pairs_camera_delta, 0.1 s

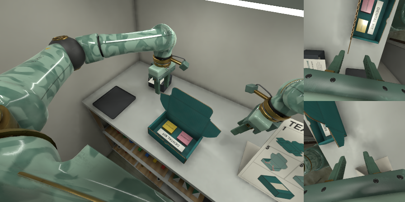R 318 97 495, -21 53 82, 75 -45 48, 45. L 45 -58 589, 4 69 73, -66 56 -49, 49. Base. Camera 1488, 0 -65 -76

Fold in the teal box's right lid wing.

R: position x=-3 y=-16 z=+4 rotation rx=+3.0 ry=-2.4 rz=-5.9 | L: position x=+13 y=+2 z=+16 rotation rx=+3.0 ry=-0.9 rz=+2.1 | base forward=+0 left=+0 turn_left=+0.0
